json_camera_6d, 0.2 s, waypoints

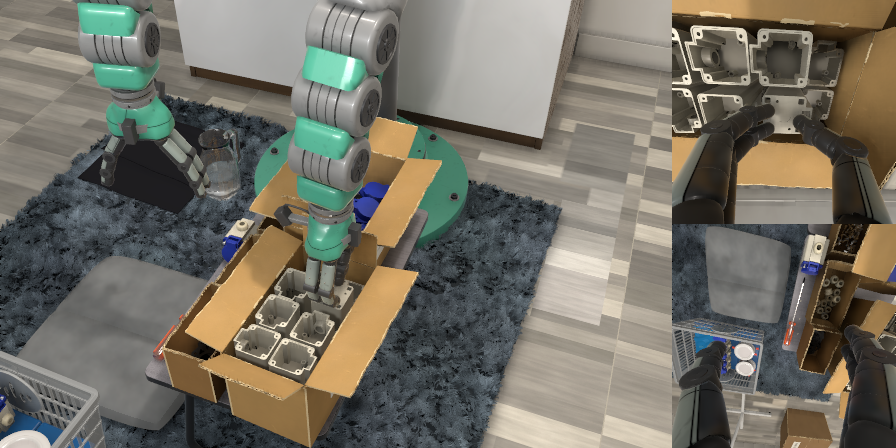R -274 -65 1127, 2 74 68, 99 8 -12, 126, tips 0 -75 146, 12 74 147, -12 74 147. L -4 91 1096, 2 74 67, 42 -62 67, 19, tips 0 19 145, 12 -18 147, -12 -18 147. Camera 1236, -2 -74 -68
{"right": {"position": [-0.274, -0.065, 1.127], "rotation": [0.140, -0.673, 0.726, 0.990, 0.081, -0.116], "gripper": 0.126, "thumb": [0.000, -0.075, 0.146], "index": [0.012, 0.074, 0.147], "middle": [-0.012, 0.074, 0.147]}, "left": {"position": [-0.004, 0.091, 1.096], "rotation": [-0.907, -0.274, 0.321, 0.421, -0.616, 0.665], "gripper": 0.019, "thumb": [0.000, 0.019, 0.145], "index": [0.012, -0.018, 0.147], "middle": [-0.012, -0.018, 0.147]}}

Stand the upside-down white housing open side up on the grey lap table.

{"right": {"position": [-0.274, -0.065, 1.127], "rotation": [0.140, -0.673, 0.726, 0.990, 0.081, -0.116], "gripper": 0.126, "thumb": [0.000, -0.075, 0.146], "index": [0.012, 0.074, 0.147], "middle": [-0.012, 0.074, 0.147]}, "left": {"position": [-0.002, 0.087, 1.101], "rotation": [-0.907, -0.274, 0.320, 0.421, -0.617, 0.665], "gripper": 0.020, "thumb": [0.000, 0.019, 0.146], "index": [0.012, -0.018, 0.147], "middle": [-0.012, -0.018, 0.147]}}
